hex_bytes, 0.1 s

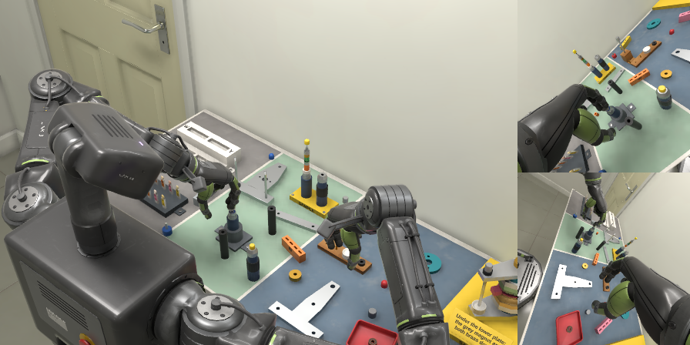R 125 922 906, 0 100 0, -40 0 92, 46, tips 15 17 124, 24 77 125, 7 77 126, -10 40 66, -21 39 60. L -122 1007 1139, 2 100 1, -81 2 -59, 43, tips 15 -16 125, 23 -73 125, 6 -76 124, -10 -40 66, -21 -40 59. Base. Camera 1926, -2 62 78, 100 3 0

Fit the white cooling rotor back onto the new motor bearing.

8008008008008008008678008008008008008008008008008008008008008008007E18068127FD7FC8E38618008008007FD7F0802800800800800800800800800800800800800
